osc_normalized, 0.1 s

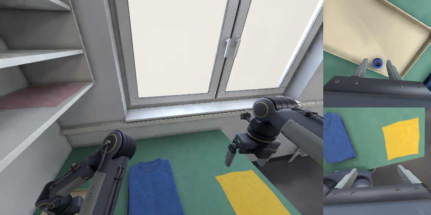R 324 -305 392, 0 0 -100, 0 -100 0, 110. L 277 396 65, 0 0 -100, 41 -91 0, 50. Base. Camera 63 -1 770, 87 -1 -49, -1 -100 0

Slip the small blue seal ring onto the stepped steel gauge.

[0.000, 0.000, 0.000, 0.000, 0.000, 0.000, -1.00, -0.035, -0.027, -0.006, 0.002, 0.002, -0.030, 0.09, 0.000, 0.000, 0.000]
